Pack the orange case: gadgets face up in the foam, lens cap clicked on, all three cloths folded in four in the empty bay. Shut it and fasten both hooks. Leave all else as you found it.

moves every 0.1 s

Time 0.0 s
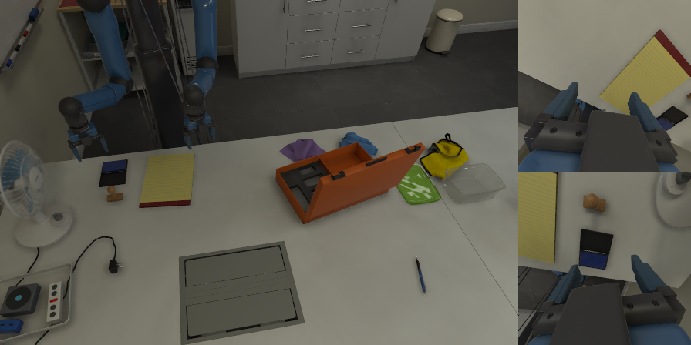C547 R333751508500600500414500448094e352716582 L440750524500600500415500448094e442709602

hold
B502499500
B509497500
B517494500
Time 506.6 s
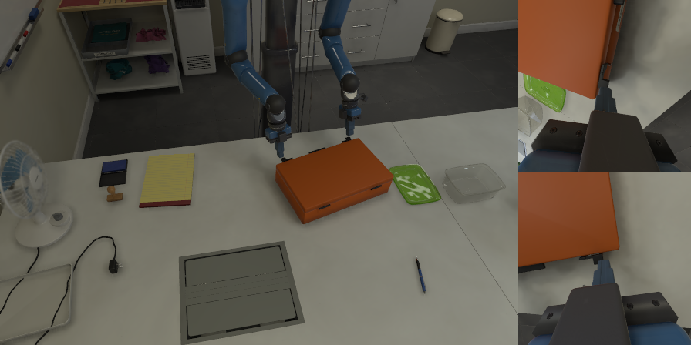C547 R521764519511597476409500460000e475697601 L600764553513595472461531587000e579691646

R501505500 L501505500
R501507500 L501507500
R500507500 L501507501500500501500
R499506500501500499500 L502507501
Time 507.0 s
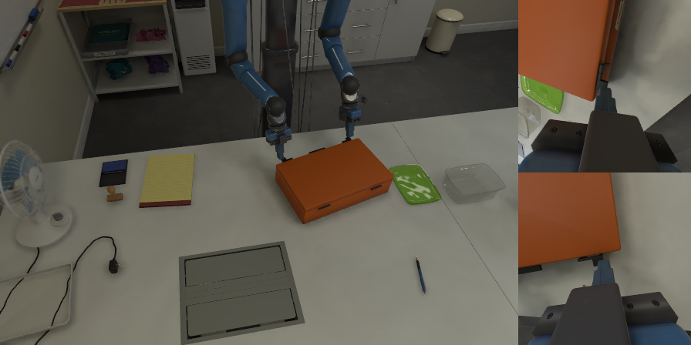C547 R522767519511597476408500460000e475698600 L600767553513595472461531587000e578691646

R499507500501500498500 L502508501499500502500
R499509500501500497500 L502509501499500503500
R500509500502500497500 L501509501499500503500
R500509500502500498500 L500509500499500502500
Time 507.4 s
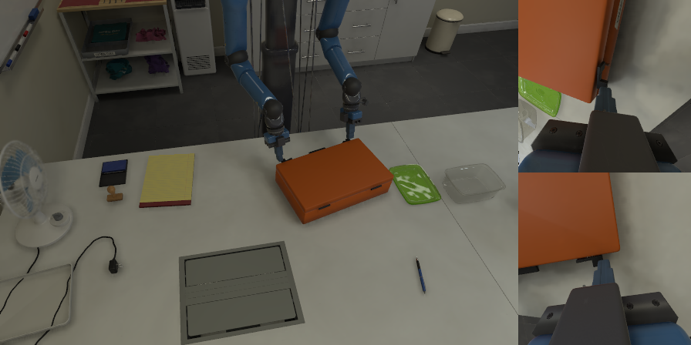C547 R521770519515596478409505460000e475698600 L601770553509595469460531586000e576691645

R501509500502500498500 L499510500499500502500
R502509501501500497500 L498509499499500503500
R503508501501499497500 L498509499500500503500
R503507502502499497500 L497508499500500503500
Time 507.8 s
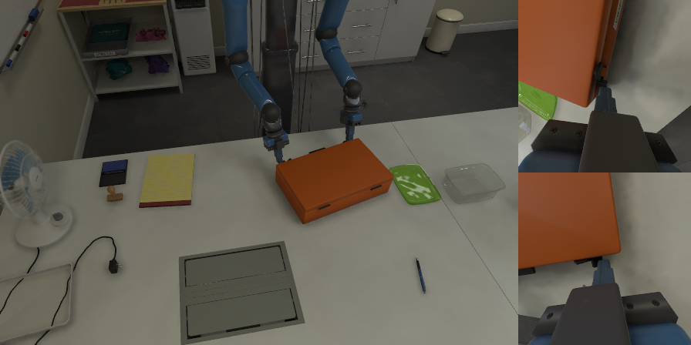C547 R521773519518596479409509460000e476698600 L601773553505595468459531586000e575692644

R504506502 L497507499499500503500
R503505501501500498500 L497505499
hold
L499501500
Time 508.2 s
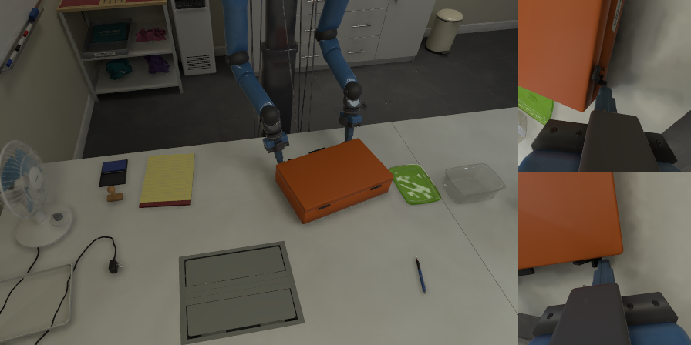C547 R522775519521596481409512460000e476698600 L600775553503594467458531585000e575692643

hold
hold
R502501501 L499502499500500501500
R503502501 L498503499
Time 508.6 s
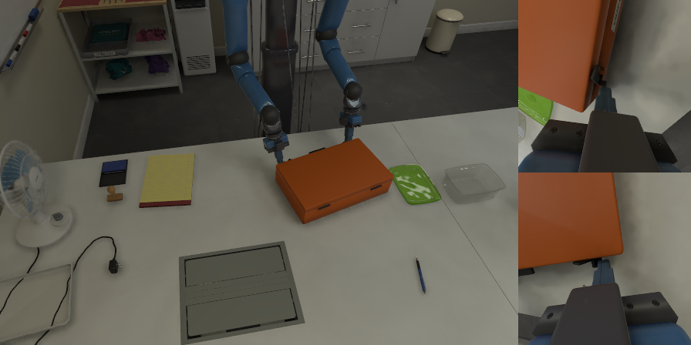C547 R522775519521596481409512460000e476698600 L600775553503594467458531585000e575692643

R504503502501500499500 L497503498499500501500
R505503502501500498500 L497503498499500502500
R506503502501500498500 L496504498
R506502502501499498500 L496504498499500502500
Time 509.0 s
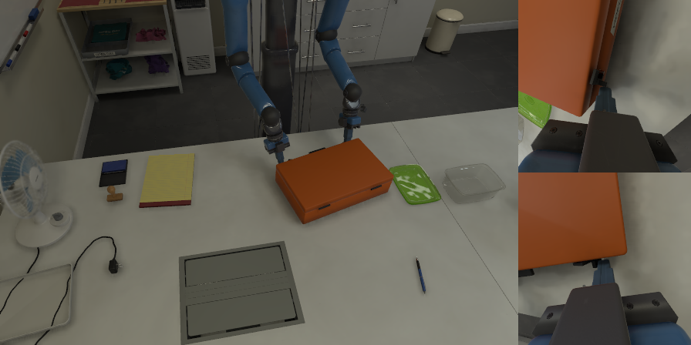C547 R523777520522596482409513460000e476698599 L599777552501594467457531585000e575692642

R506502502501499497500 L495503498499500502500
R506501503501500497500 L495503498499500502500
R506501503501500498500 L495503498499500502500
R506501503501500498500 L495502498499500502500
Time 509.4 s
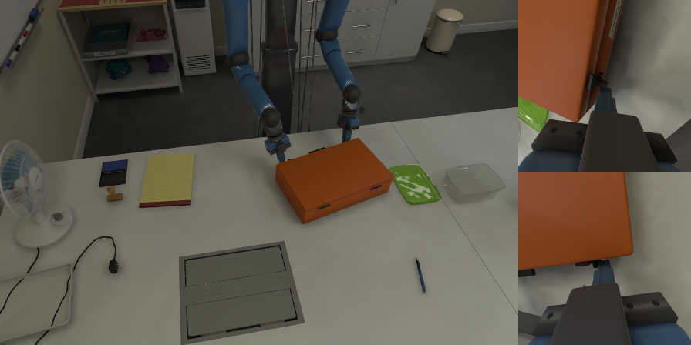C547 R525778520524595483410516460000e476698599 L597778551499594465456531585000e576692642

R505500502 L496501498
R504499501 L496500498
hold
R503499501500499498500 L496499498499501502500
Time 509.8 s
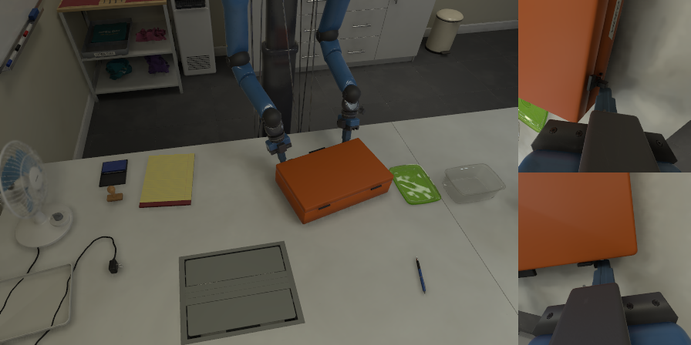C547 R526779521524595483410516461000e477698598 L597779551499594465456531585000e576692642

hold
hold
hold
R503499501 L495500498
R504499501
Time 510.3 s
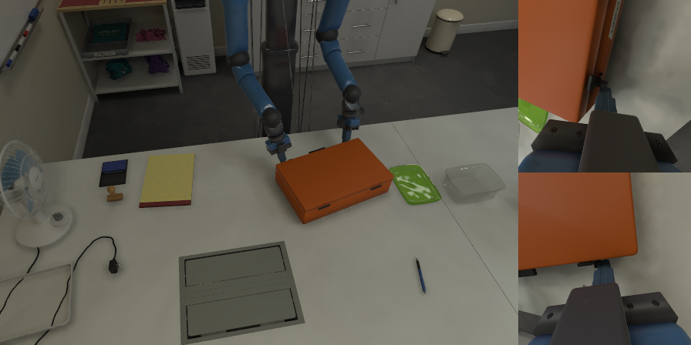C547 R526779521525595483410516460000e476698598 L597779551499594465457531585000e576692642

R504499502 L494500497
R505499502
L494499496
hold
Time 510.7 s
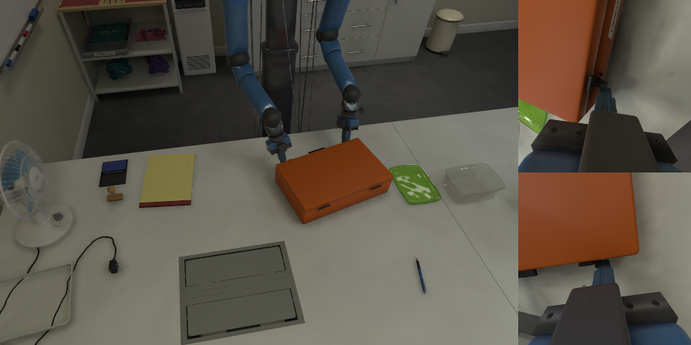C547 R526779521524595482409516460000e476698598 L597779551499594466457531585000e576692642

hold
hold
R503499501 L496499497
R501499501 L498499498
R499499499 L501498500
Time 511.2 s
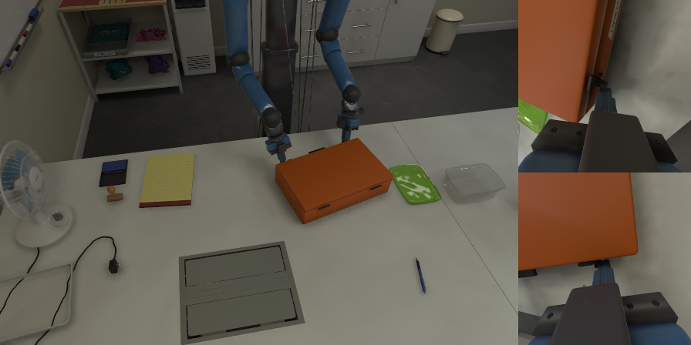C547 R525779521525595482410516460000e476698598 L597779551499594465457531585000e576692642

R496498499 L504498502
R493494500 L505496506
R490491504500500500510 L504491510500500500510
R488485508 L502485514
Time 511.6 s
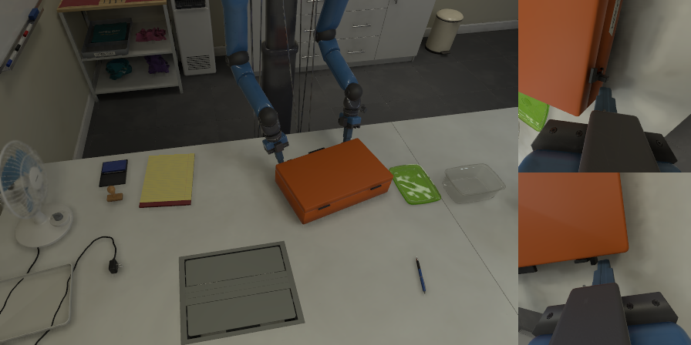C547 R523777521526595483410517460000e476698601 L599777553498594465456531585000e573692643

R487479512500500501533 L500480517501500499533
R488476513499500503500 L498476517502500496500
R491475512497500506540 L497474515503500494540
R493474511496500508540 L498474513503500492540
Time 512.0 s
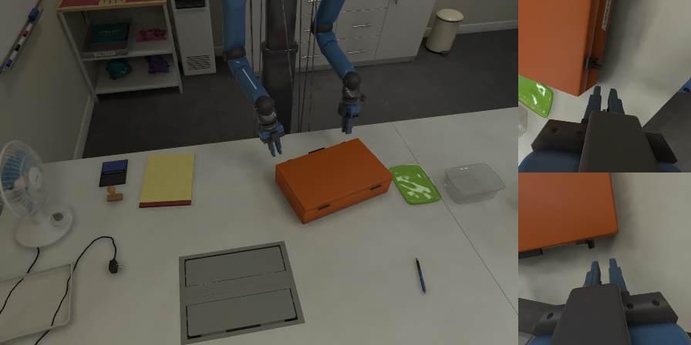C547 R517766526521596481409512460026e472696609 L598766561503595468458531586023e571688652

R494474510497500509540 L498474511503500492540
R495474508498500507534 L498474510503500494537
R495475507498500504537 L498475508502500496540
R496476506499500502500 L498476507501500497500
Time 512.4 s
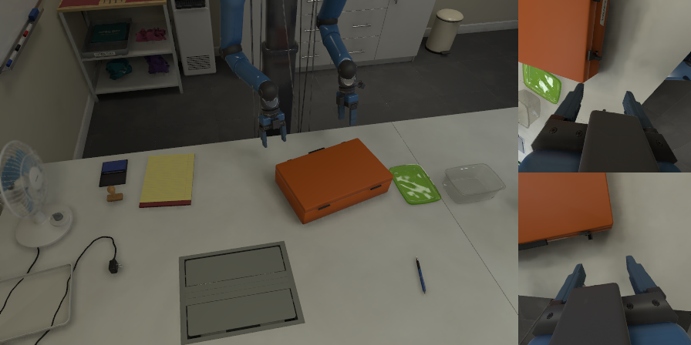C547 R515756530512597477409502460077e468695613 L597756565511595471461531587074e577684660

R496477504 L498477506501500499500
R497482503 L498482504
R499487502 L499487503
R500493501
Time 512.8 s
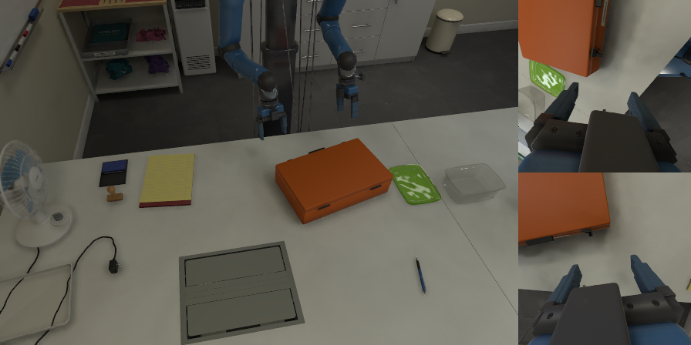C547 R514746532511597476409500460092e467695614 L596746567513595472461531587092e578682663

L500498500
hold
hold
hold
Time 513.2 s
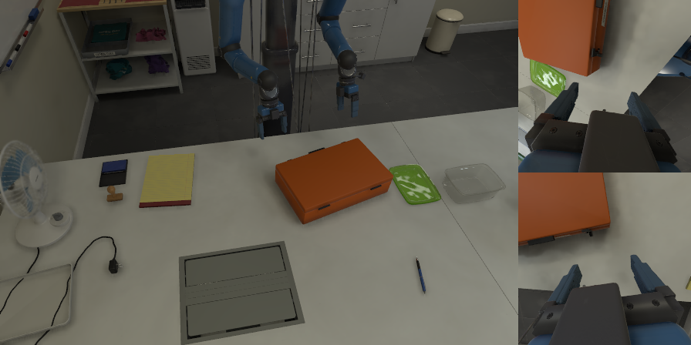C547 R514746532511597477409500460092e467695614 L596746567513595472461531587092e578682663

hold
hold
hold
hold
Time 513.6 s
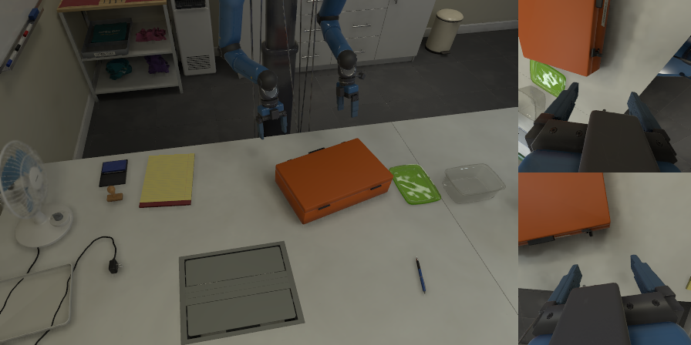C547 R514746532511597476409500460092e467695614 L596746567513595472461531587092e578682663

done
